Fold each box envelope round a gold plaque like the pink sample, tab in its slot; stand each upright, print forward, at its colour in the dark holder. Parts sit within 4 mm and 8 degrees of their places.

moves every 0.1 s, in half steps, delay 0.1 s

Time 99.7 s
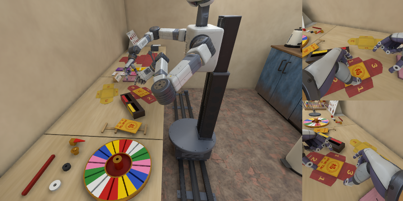C532 R462608506531587461421500439057t515498624i515596625m506544574r490540566l479539560e511546606 L480608481470586542580498560053t515499624i515407625m506456575r490460566l479461560e513582395

B499480544
B498475554
B498470561
B496468567
B493466572
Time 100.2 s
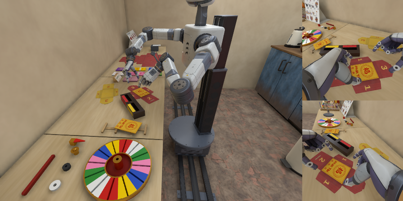C532 R465608493538587468435500424057t515498624i515596625m506544574r490540566l479539560e495546602 L487608472463586536567498575053t515499624i515407625m506456575r490460566l479461560e534582394

B491464575
B489464577
B487465577
B485466576
L500500500 B484469572
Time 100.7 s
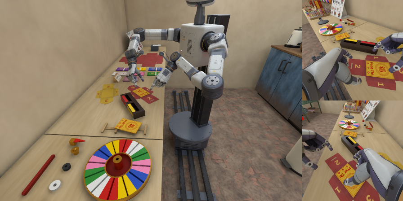C532 R481608476546587481462500408057t515498624i515596625m506544574r490540566l479539560e473546587 L509608463453586522540498592053t515499624i515407625m506456575r490460566l479461560e581582404

B484473566
B484477559
B486481550
B488485542
B491490530
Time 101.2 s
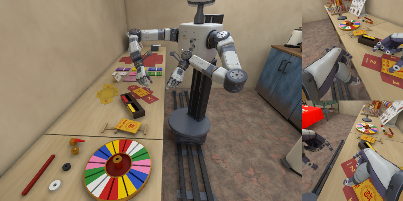C532 R498608467549587491482500402057t515498624i515596625m506544574r490540566l479539560e467546574 L528608460450586512519498598053t515499624i515407625m506456575r490460566l479461560e611582418

B494493519
B497497508
hold
hold
hold
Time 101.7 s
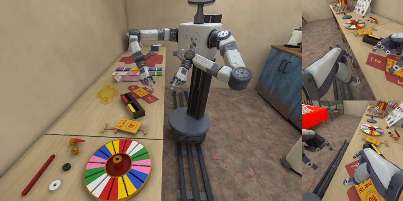C532 R501608466549587493486500401057t515498624i515596625m506544574r490540566l479539560e467546572 L532608460449586510516498599053t515499624i515407625m506456575r490460566l479461560e615582421

hold
hold
R495502511500506504500t500507499i500491496 L483502504500518496500t500495498i499509493
R488504523496514510500t500511493i500487489 L467502508498538492500t500490492i500514484
R482504533495522516500t500512489i500489490 L451502510496556488500t500488484i501513483
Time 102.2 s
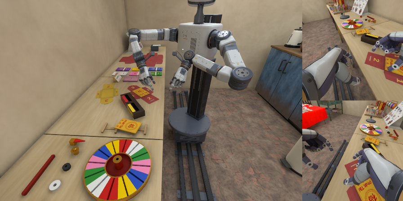C532 R501609467548588491483500401051t515501624i515590624m506544574r490540566l479539560e467545572 L529609461452587514523497597047t515497624i515413622m506456575r490460566l479461560e616581421

R482504541495524516500t500505493i500496492 L445502513494564487500t501490484i502509489
R484504544495524516500t500503494 L439504514494570487500t501490489i502510496e489464488
R485506543497524517500t498500499 L438504516491572487500t501489495i501511499e479464489
R479506541497526517500t500501497 L437504517489572488500t501490499i500505500
R477506540497526520500 L436504519489572488500t501492499i500504500
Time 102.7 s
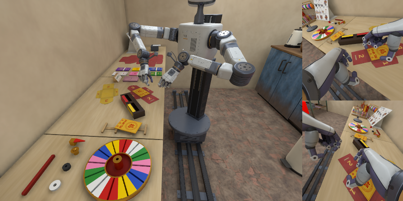C532 R495610478530593479462491408037t514511614i515583614m506544574r490540566l479539560e466538584 L515610465479593530576497565018t517477606i517432607m506456575r490460566l479461560e612572418

R478506543497528520500 L436504519487574490500t500499499i501503499m500500499r500500499l500500499
R482506541497526520500 L436506519485574493500t499505500i500502500m499500500r500500501
R479508541500526519500 L436506519484574495500t500500501r500500501
R479508541502526520500 L437508522483574497500r500500501
R480510539502528520500 L440510521482574498500t501496500
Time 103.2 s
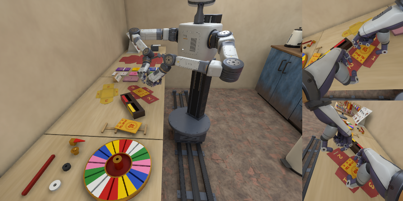C532 R489612488508596473444482419037t515511613i515583614m506544574r490540566l479539560e466547594 L500612470504597523600495507015t517475607i517434608m506456574r490460566l479461559e595567420

R483514539502528520500 L441514522483574501500t500496498i501505498m501500500r500500499
R482518536503526518500 L445520520483572504500t501489495i502511495m501500497r500500497l500499498e426494532
R482524536506526518500 L448526519482574506500t500499500i500501500m501500500r500500499l500500501
R486532529506526518500 L454536516483574508500i499496502m500500501r500500501
R491538522506526518500 L467548515485572509500
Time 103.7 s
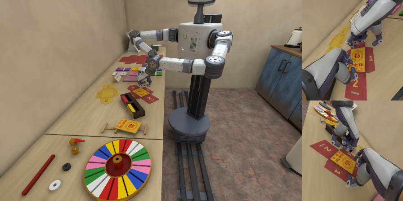C532 R484617497487596476429474434037t515511613i515583614m506544574r490540566l479539560e466554594 L486618474510599504584493446008t517470605i518437607m507457574r490460565l478461559e577567429

R496536514505522515500e500526458 L480546509489562510500
R497528508504516512500 L488536504492548509500
R500516504502510508500 L493520503494528506500
R501506503502504504500 L497508501496512502500
hold
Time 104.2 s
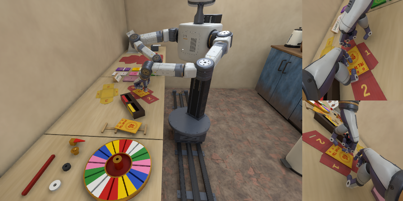C532 R483623500475595481424469443037t515511613i515583614m506544574r490540566l479539560e466558587 L483625475504600495560493421012t517472606i517434608m506456575r490460566l478461560e571572434

hold
hold
R499516494 L501516498
R498528492 L501532498
R497532493 L501538498
R496524495 L499532497
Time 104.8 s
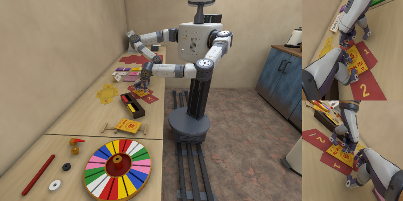C532 R483626499475595481424469442037t515511613i515583614m506544574r490540566l479539560e466561585 L483629475505600494560493421012t517472606i517434608m506456575r490460566l478461560e571574435

R495514497 L501528498
R493508496 L505528496500500500500
R490508494 L503528495
R488506493 Li499498503
R492500495 Li499497504
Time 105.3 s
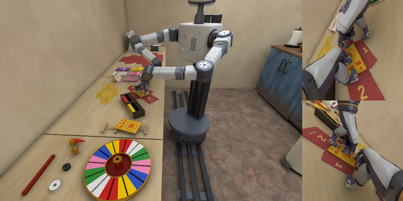C532 R482628498475595481424469442036t515512612i515583614m506544574r490540566l479539560e466561585 L483632475503600496561495421011t517472606i518436605m506456575r490460566l478461560e571576436

R492494497t501499501
R499494502e499494502 Lt500497499i499499502m500500499r500500499l501500499
R507498507e500496500 Lt500495499i500502502m500500497r500500497l501500497
R508508505e501504498 Li500502501
R502514501e501506498 Lt501496499m500500497r500500497
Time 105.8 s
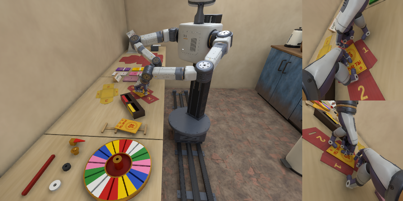C532 R482627498475595481424469442038t516511613i515583614m506544574r490540566l479539560e466561585 L483632475503600496561495421009t517470605i518436604m506456574r490460565l479461559e571576436

R495510497 Lt501499500m500500497r500500497l501499497
R490508494 L507524493t500500501i499500503m500500497r500500497
R489508491t499500501 Lt500502502i499499504m500500497r500500497
R489508491 Lt500503502m500500497r500499498l500499498
R490506494 Lt500504502i499498504m500500499l500499499
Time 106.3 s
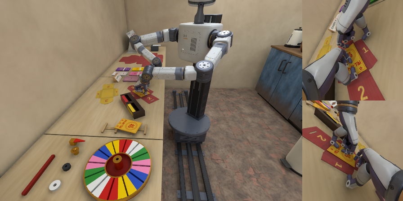C532 R482628498475595481424469442037t515512612i515583614m506544574r490540566l479539560e466561585 L483632476503600496561495421004t518467604i518438603m507456568r490460561l479460555e571576436

R493504496 Lm500500501r500499501l500500501
R492496497t501499501 Li499497504m500500502
R493490496 Lm500500503r500500503l500501502
R492484495 Lt500503502l500501502
R491482492t500501500 Lm500500502
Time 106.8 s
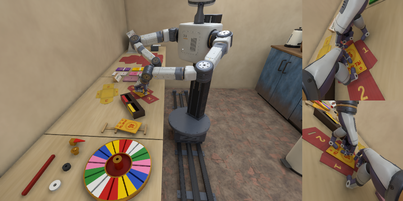C532 R481627498476595482424469442038t515510613i515583614m506544574r490540566l479539560e466560585 L483632476503600496561495421006t518468605i518438604m507456569r490459561l479460555e571576436

R487482490 Lm500500502r500500501l500500502
R486484489t500503499 Lr500500501
R482488487
R481492486e499486494 Lr500500501
R479498485t500503499 Lt500503501m500500501
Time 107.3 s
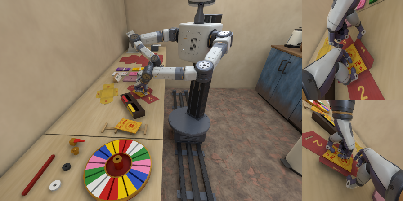C532 R479622496476595481424469442039t515509613i515583614m506544574r490540566l479539560e466558586 L483632475503600496561495421007t518469605i518437604m507457572r490460564l478461558e571576436

R482500487t500503499
R493498496
R507496507
R519504514
R523516517 Lt500501501
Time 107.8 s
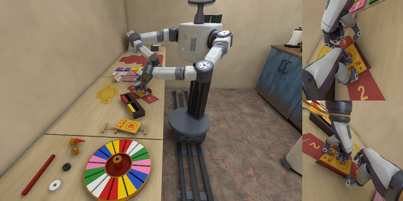C532 R478620495475595481424469442035t515513612i515583614m506544574r490540566l479539560e466557586 L483632476503600496561495421007t518470605i518438604m507457573r490460564l479461558e571576436

R520530513t500499500 Lm500500499r500500499
R514534508t500498501 Ll500500499
R505530503e501510494
R495522497
R489510491 Lt500502501
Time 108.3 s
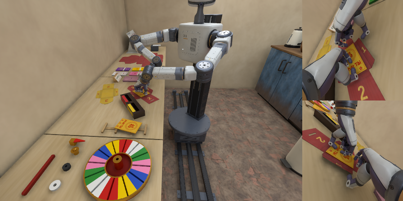C532 R482627498475595481424469442037t515511613i515583614m506544574r490540566l479539560e466560585 L483632476503600496561495421007t518469605i518437604m507457572r490460563l478461557e571576436

R486504489
R484498488 Lr500500501l501500501
R484494488 Lm500500501
R484494488
R482494487
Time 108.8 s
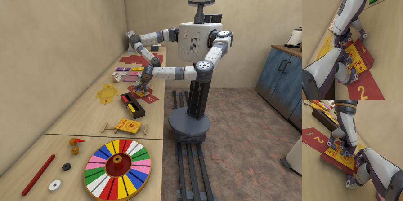C532 R479626496475595481424469442037t515511613i515583614m506544574r490540566l479539560e466559585 L483632476503600496561495421008t518470605i518438604m507457572r491460564l479461558e571576436

R484494488 Lt500501501m500500499
R486492489t500501499 Lr499500499l500500499
R486492489t500502499
R484494488
R482496487
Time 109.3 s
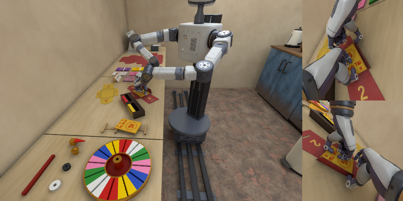C532 R476624494475595481424469442038t515510612i515583614m506544574r490540566l479539560e466558585 L483632476503600496561495421008t518470605i518437604m507457571r490460563l479461557e571576436

R482498487
R481502486t499502500
R482508484e499496494
R482510487e500498493 L505516496
R486512489e500498493 L505508496r500500501
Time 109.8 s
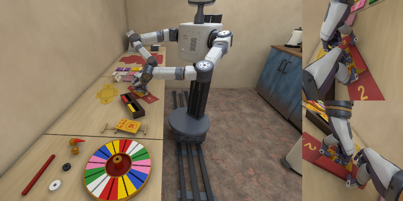C532 R472624491475595481424469442037t515512612i515583614m506544574r490540566l479539560e466557584 L483632475503600496561495421008t518470605i518437604m507457571r490460563l479461557e571576436

R491510492 L502500497m500500501l500500501
L503492499t500502501i499497503m500500503r500500502l500500502e496482495
R498502499 L503484502i499497503r500500502e499484494
Rt501500500 L507478507e503486492
Rt501499500 L518482513
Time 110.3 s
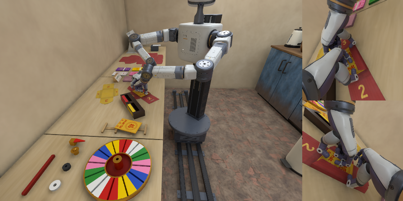C532 R470625489475595482424469442036t514513612i515583614m506544574r490540566l479539560e466557583 L483629475504600495560493421012t517472606i517434608m507457574r490460565l478461559e572573434

L524490518i500500499
L519506514i500501499
R500500500t501498501 L511518509
R497490498504500493500 L505524503
R493478496508500486500 L503526499
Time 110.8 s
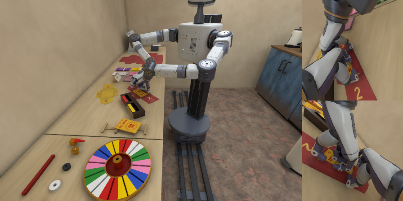C532 R470625489476595482424470442036t515512612i515583614m506544574r490540566l479539560e466556583 L487630479504600495560493421012t518472606i517434608m507457574r490460566l478461559e574574433

R487478490513500482500 L504526498
R479488485517500480500t499500500 L507528497
R471498475520500475500 L507528497
R462504469524500470500 Li499498504
R461508468523500467500 Lt500498500i499499503
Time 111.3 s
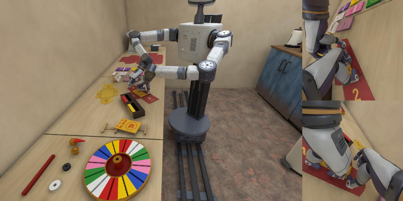C532 R466622486493600495421492440037t515511613i515583614m506544574r490540566l479539560e466550579 L487631479502600496561495421011t518472606i518435605m507457574r490460566l478461559e574575433

R460508470523500467500e504482455 Lt500495499i500501502m500500498r500500498l501500499
R468506475519500474500 Lt500493498i500503501m500500497r500500497l501500497
R477504481514500481500 Lm500500497
R489504488507500488500 Lm500500497r500500497
Lt501500500m500500497r500500497l501500498
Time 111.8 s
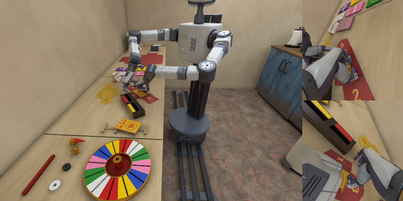C532 R459623481515598511422518440037t515511613i515583614m506544574r490540566l479539560e467548571 L487631479502600496561495421005t517467604i518436603m507457572r490460563l479461557e574575433

Lt500507502i499497505m499500503r500500502l500500502
Li499496506r500499504l500500504
Lt499506502i498495507r500499504
Lt499504502r500500502l500500502
Li498495507
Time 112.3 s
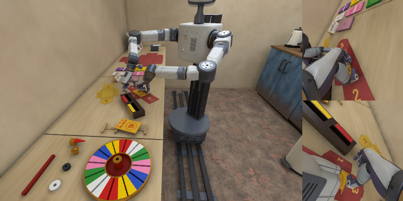C532 R459623481517598512422521441037t515511613i515583614m506544574r490540566l479539560e467548570 L487631479502600496561495421010t517472606i518436605m506457574r490459565l479461560e575575433

R496506500 Lt500502501
R494506499 Li498494507
hold
hold
Lt500499500i498493507
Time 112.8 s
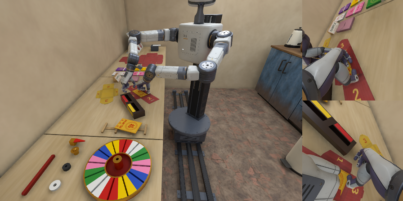C532 R459623481517598512422521441037t515511613i515583614m506544574r490540566l479539560e467548570 L487630479502600496561496421012t517474607i518436607m506457574r490460566l478461560e575575433

hold
R498506499502500501500t502510494i502489494 Lt500499499i498492507
R498514496t501506499i501493499m500500499r500500499
R498522496t500501498i500498496m501500500r500500499
R496524495t500500497i500500498m500499500r500500499 Li498491507
R497524498t500500496i500500497m500500501r500500501
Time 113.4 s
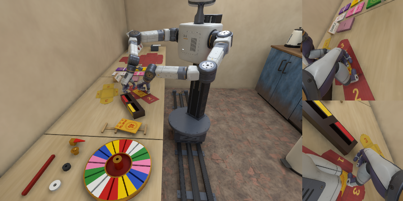C532 R459627481516598513422521441029t515516610i516577609m507544574r490540566l479539560e467550569 L487630479502600496561496421011t517473606i518435607m506457574r490460566l478461560e575575433

R498522499t501502497i501498499r500500501
R498522499t501504499i501496500 Li498490507
R498522499t501508498i501492497m500500498r500500499l500500499
R501520503t500503500i500497500m500500499r500500499l501500500
R502512504t500505499i500495498m500500499l500500499
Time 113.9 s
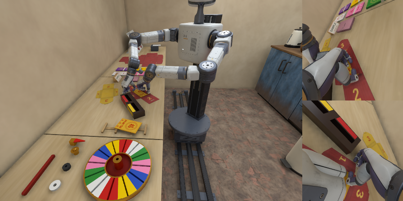C532 R459631481516598513422520441020t517522606i517570607m506544574r490540566l479539559e467552569 L487630479502600496561496421011t517473606i518435607m506457574r490460566l478461560e575575433

R506508506t501509498i502490497m500500497r500500497l500500497 Li498489507
R506508506t501511497i502488496l500500497
R507506507t500497501i500501501m500500501r500500501l500500501
R510498504i499504502r500500502l500500502
R507494500 Li497488507
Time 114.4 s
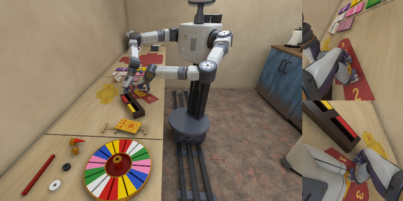C532 R460631482516598512422520441017t517526606i517572607m506543573r490540565l478539558e467552570 L487630479502600496561496421012t517473606i518435608m506457574r490460566l478461560e575575433

R494498491i500502501r500500501l501500501
R486504489e502494485
R488512493t500499500i500499500e502498489
R497512498
R502512504i500499500
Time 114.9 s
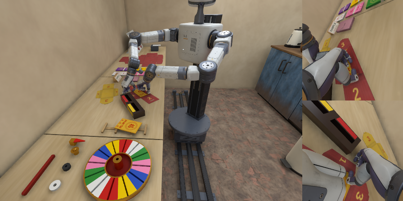C532 R459631480516598512422520441021t517522606i517572608m506544574r490540566l479539559e467552568 L487630479502600496561496421012t517473606i517434608m506457574r490460566l478461560e575575433

R505510508
R506510509 Li497488506
R505510508
R502508504
R501504503
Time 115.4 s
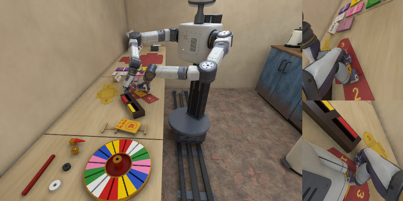C532 R460631481516598512422520441021t517522606i517572607m506544574r490540566l479539559e467552569 L488630479502600496561496421012t517473606i517434608m506457574r490460566l478461560e575575433

R501496503
R501490503 Li498488507
R502484504
R506484506i500497499
R507486507
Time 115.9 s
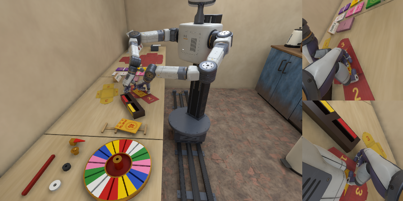C532 R461628482516598512422520441022t517522606i516575608m506544574r490540566l479539559e467551570 L487630479502600496561496421012t517473606i517434607m506457574r490460566l478461560e575575433

R509488508i500495499
R511492512
R513496513i501494499 Li497488507
R513502513i501494499
R507504507i501495499
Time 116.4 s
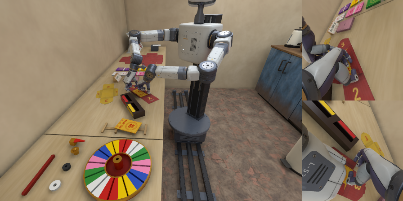C532 R464624485516598512422520441021t517521606i517571607m506544574r490540566l479539559e466548573 L488630479502600496561496421012t517473606i517434608m506457574r490460566l478461560e575575433

R497500498i500497500
R484500488i500501500
R474508481i499503501
R472522480
R477532483e504510479
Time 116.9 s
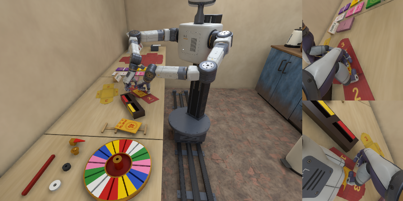C532 R462625483516598513422521441020t517522606i517571607m506544574r490540566l479539559e467549572 L487630479502600496561496421012t517473606i517434608m506457574r490460566l478461560e575575433

R485534490i500501500 Le498502503
R495526497
R502518504
R507510507
R509502508
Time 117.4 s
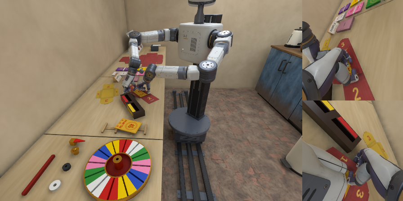C532 R461631482516598513422520441021t517522606i517572608m506544574r490540566l479539559e467551569 L488630479502600496561496421012t517473606i517434608m506457574r490460566l478461560e575575433

R511498509
R513496510
R511494509
R511496509
R511496509
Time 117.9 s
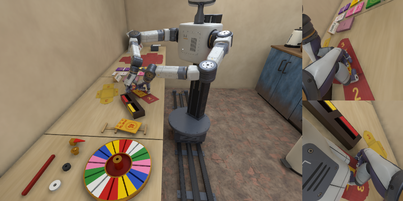C532 R464629484516598512422520441022t517522606i516574608m506544574r490540566l479539559e467550572 L488630479502600496561496421012t517473606i517434608m506457574r490460566l478461560e575575433

R511496509i500498500
R509496508i500497500m500500501
R511498509i500496499
R511500512
R513502513500500500500
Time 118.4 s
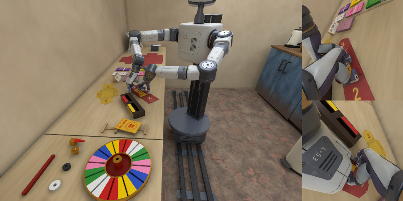C532 R467627486516598512422520441022t517521606i516574608m506543574r490540566l479539559e466549574 L487630479502600496561496421012t517473606i517434608m506457574r490460566l478461560e575575433

R513506513497500505500i501496499
R513510513493500512500i500496500
R513514510488500516500i500497500
R511514509488500516500
R507514507489500514500
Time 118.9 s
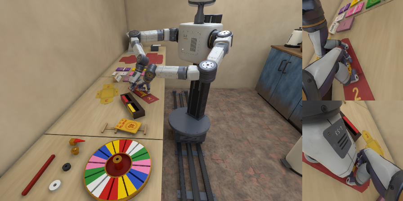C532 R470628489507600506421510440020t517522606i517570607m506543575r490540566l479539559e466550577 L488630479502600496561496421012t517473606i517434608m506457574r490460566l478461560e575575433

R502514504489500510500i500501500 L503526499
R498514503486500500500 L504520498
R493512503484500492500 L504512498
R493512500484500488500i499502501 L503504499
R494514501484500488500i499503502 L502496501i498490505
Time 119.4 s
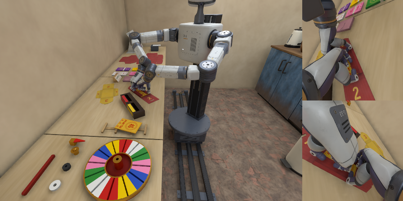C532 R471630490505600494421500439020t517522606i517569606m506543575r490540566l479539559e466554583 L488630478503600496561495421013t517473606i517432610m506457574r490460566l478461560e575574433

R496516500484502488500e500508526 L499488502
R496516500487502490500i499504502e501508517 L504484490i499495501
Re501510510 L515484472503500502500i501503497
R496516500499500497500i499505502 L533488447507500504500i502509495
L545494431510500506500i502509495
